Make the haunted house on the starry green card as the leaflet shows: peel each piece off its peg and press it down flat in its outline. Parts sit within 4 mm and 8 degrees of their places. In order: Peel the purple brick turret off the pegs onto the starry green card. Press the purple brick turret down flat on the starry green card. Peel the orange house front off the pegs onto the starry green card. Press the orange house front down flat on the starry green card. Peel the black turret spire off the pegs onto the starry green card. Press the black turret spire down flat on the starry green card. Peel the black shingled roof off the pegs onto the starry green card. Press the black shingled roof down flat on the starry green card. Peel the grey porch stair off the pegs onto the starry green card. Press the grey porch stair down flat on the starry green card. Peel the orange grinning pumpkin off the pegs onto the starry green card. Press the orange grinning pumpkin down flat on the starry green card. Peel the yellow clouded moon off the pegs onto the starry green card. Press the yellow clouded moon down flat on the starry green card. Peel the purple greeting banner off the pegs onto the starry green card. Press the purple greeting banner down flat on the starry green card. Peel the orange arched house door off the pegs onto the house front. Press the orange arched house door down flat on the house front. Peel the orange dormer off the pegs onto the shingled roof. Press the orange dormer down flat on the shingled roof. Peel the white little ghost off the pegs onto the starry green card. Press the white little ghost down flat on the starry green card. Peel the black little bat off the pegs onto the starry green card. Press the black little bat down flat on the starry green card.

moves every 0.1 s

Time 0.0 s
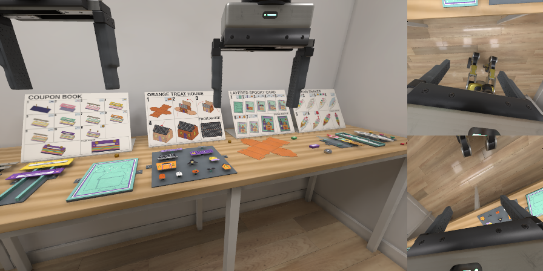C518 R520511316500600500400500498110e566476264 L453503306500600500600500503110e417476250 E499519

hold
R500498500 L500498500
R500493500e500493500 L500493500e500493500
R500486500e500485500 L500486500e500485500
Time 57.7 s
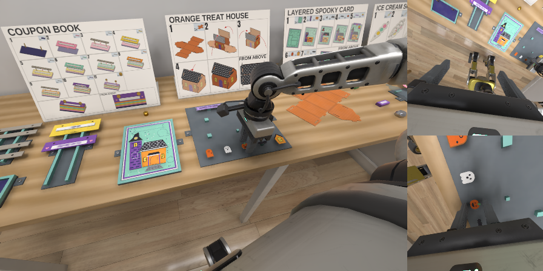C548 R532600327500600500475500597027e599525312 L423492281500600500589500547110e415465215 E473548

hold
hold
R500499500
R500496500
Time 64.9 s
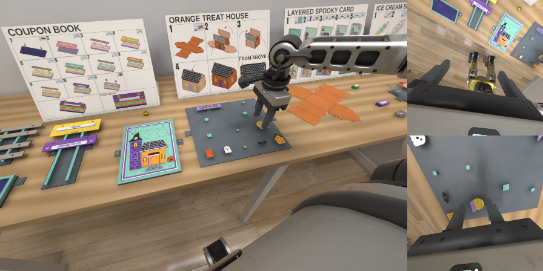C548 R548594350500600500474500597047e604526307 L423492281500600500589500547110e415465215 E473548

R509502504
hold
hold
hold
hold
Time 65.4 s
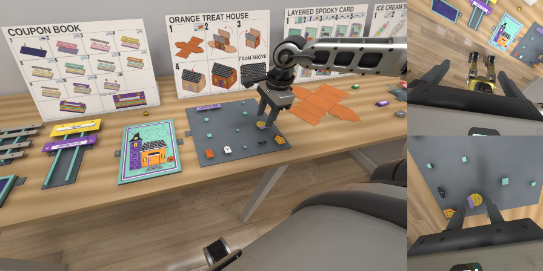C548 R550594351500600500474500597047e605527306 L423492281500600500589500547110e415465215 E473548

R500507500
R500513500
R500514500
R499509500
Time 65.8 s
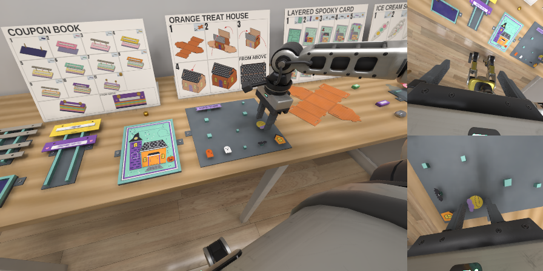C548 R550599351500600500474500597047e604527306 L423492281500600500589500547110e415465215 E473548

R500505500
R500502500
hold
hold
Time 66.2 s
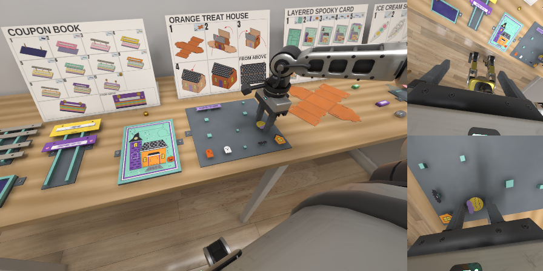C548 R550600351500600500474500597047e604527307 L423492281500600500589500547110e415465215 E473548

R500500500500501500460
R500500500500501500460
R500500500500500500465
hold
R500499500
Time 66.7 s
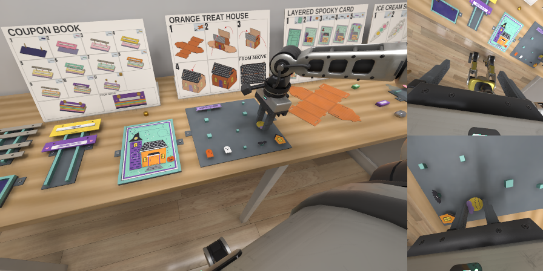C548 R550600351500600500475500597035e604527307 L423492281500600500589500547110e415465215 E473548

R500496500
R498493500
R491491499
R481491498
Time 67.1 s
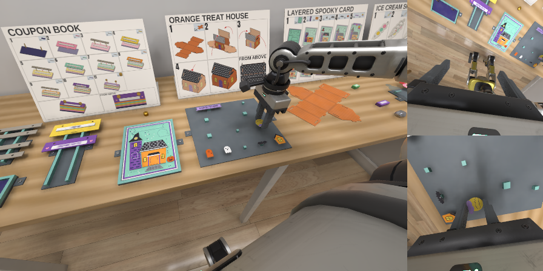C548 R548597350500600500475500597035e604527307 L423492281500600500589500547110e415465215 E473548

R467491497
R457492497e474487524
R450494496e467485527
R447495496e462486527
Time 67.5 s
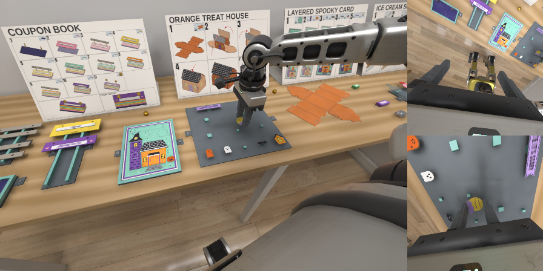C548 R528594349500600500475500597035e593522317 L423492281500600500589500547110e415465215 E473548

R447497495e459489525
R447498495e458491522
R446499495e455494520
R446500496e453496517
